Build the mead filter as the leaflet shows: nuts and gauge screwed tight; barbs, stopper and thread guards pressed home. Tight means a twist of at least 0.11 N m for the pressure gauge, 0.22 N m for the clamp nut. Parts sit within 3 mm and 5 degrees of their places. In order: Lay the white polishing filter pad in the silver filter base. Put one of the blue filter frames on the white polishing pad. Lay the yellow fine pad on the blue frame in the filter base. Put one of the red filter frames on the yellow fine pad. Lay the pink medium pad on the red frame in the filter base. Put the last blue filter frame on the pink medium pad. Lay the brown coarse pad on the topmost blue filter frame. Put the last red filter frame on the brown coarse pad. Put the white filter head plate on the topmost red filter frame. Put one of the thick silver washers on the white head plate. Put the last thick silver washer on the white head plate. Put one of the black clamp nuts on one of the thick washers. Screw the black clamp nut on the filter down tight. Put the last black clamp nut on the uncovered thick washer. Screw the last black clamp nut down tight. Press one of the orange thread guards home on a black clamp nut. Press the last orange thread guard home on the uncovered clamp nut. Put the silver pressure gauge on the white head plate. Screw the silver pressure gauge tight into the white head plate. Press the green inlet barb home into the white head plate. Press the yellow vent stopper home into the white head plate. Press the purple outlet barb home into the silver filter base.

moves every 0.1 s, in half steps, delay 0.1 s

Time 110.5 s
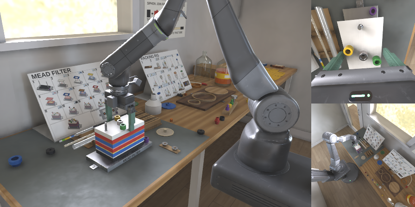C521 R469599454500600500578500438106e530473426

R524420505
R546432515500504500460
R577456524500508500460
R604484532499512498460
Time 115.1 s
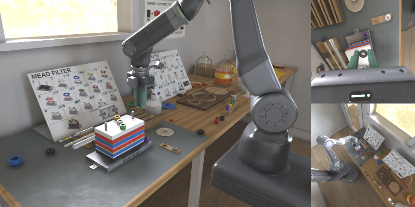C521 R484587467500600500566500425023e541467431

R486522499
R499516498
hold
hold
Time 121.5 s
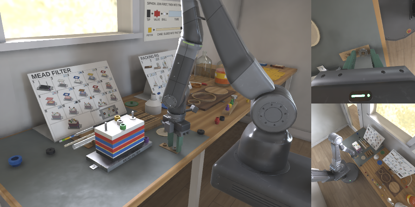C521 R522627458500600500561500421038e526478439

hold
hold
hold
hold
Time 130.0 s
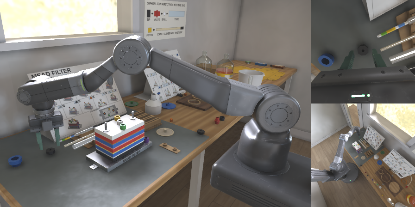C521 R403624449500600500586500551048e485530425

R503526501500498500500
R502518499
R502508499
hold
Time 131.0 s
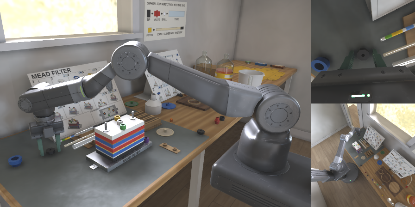C521 R403629449501600500585499552031e484533425

hold
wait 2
R503484501
R503466501
R504434500
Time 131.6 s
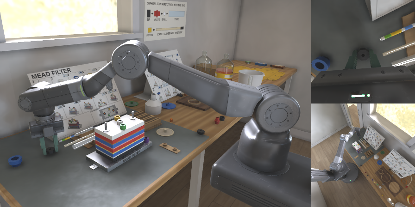C521 R403626449501600500585499552030e485531425

R513408499500496500500
R536392495500484500500
R562392491500474500500
R585400487500464500500
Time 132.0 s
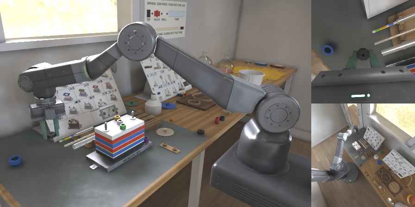C521 R409606448500600500579500561030e493513424

R599414486500456500500
R608428486499454498500
R614436484499454498500
R620448483499454498500
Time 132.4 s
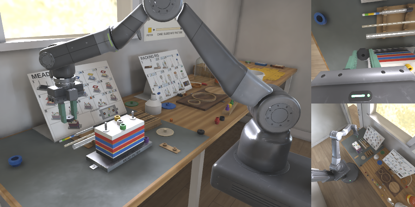C521 R431590444500600500556500583030e511488422

R623462481502458499500
R615484483502468499500
R599504486499478498500
R563520493499488498500
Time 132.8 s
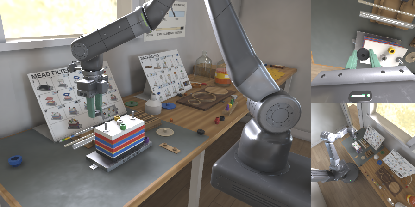C521 R457587441500600500532500595030e528474419

R531524498
R511516498
hold
hold
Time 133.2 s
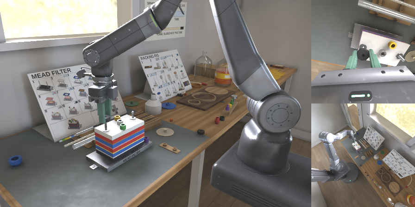C521 R459590440500600501532499595030e528474419

R503498501
hold
R503502501
R503506501
R503508501
R503508501
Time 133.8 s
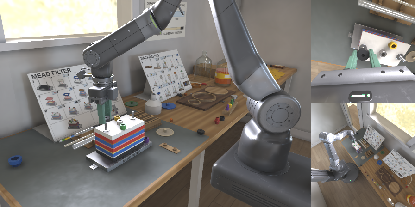C521 R459591440501600501532499595030e527474419

R503510501
R503510501
R502510499
R502510499
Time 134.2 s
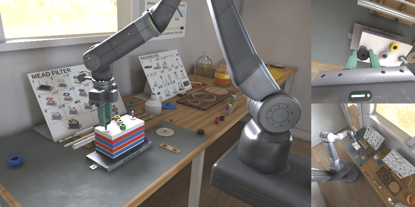C521 R459593440501600501532499595030e526475419

R503510501
R503508501
R503508501
R503510501
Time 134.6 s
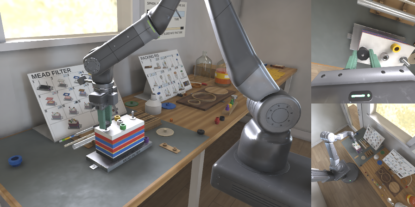C521 R459596440500600501532499595030e525476420

R503510501
R503510501
R503498501
hold
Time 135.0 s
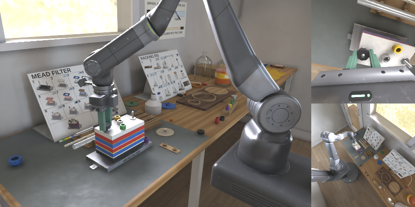C521 R459597440500600500532499595030e524476420

hold
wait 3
R500498500500546500500
R500500500498592501500
R501500502498612501500
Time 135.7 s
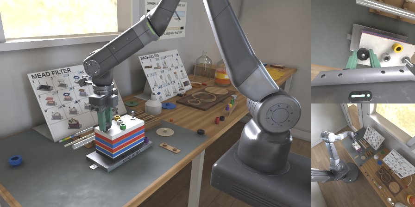C521 R459597440500600500552500585030e524476420

R501500502500612500500
R501500502500614500500
R500500500501614502500
R501500502501614502500
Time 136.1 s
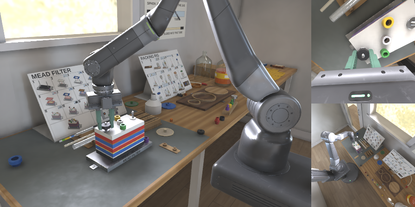C521 R459597440500600500598500520030e524476420

R501500502500614500500
R501500502500614500500
R501500502501614502500
R501500502500614500500
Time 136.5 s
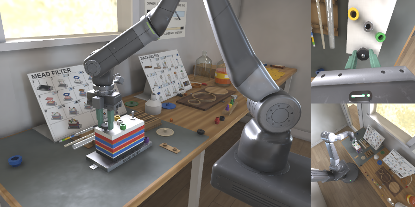C521 R459597440500600500581500441030e524476420

R501500502500614500500
R501500502502614499500
R501500502500614500500
R501500502500612500500
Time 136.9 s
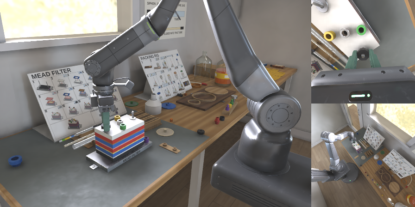C521 R459597440500600500511500401030e524476420

R501500502502612499500
R503500501500614500500
R503500501500614500500
R503500501500614500500
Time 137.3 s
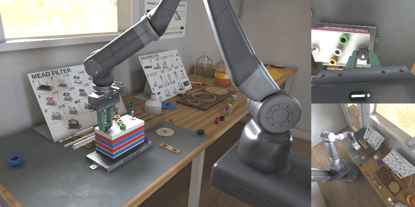C521 R459597440500600500434500425030e524476420

R503500501500614500500
R503500501500612500500
R503500501500612500500
R503500501500614500500
